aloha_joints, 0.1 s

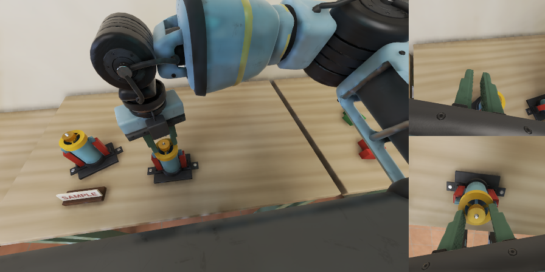R joints 128 5 -90 99 -78 90 75, 398 55 142, 0 -1 -100, 32 -95 1, 37. L joints 114 95 -70 128 -88 49 11, 477 369 257, 75 -36 -55, -43 -90 0, 13. Torso joints 409. Base. Head -8 54. Camera 185 -11 446, 58 -9 -81, -15 -99 0
[1.994, 1.666, -1.216, 2.238, -1.537, 0.847, 0.200, 0.12, 2.233, 0.090, -1.571, 1.731, -1.367, 1.565, 1.310, 0.34, 0.409, 0.000, 0.000, 0.000, -0.147, 0.939]

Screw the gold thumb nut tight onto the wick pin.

[1.995, 1.665, -1.216, 2.238, -1.537, 0.847, 0.200, 0.12, 2.213, 0.088, -1.553, 1.730, -1.385, 1.584, 0.800, 0.34, 0.409, 0.000, 0.000, 0.000, -0.145, 0.938]
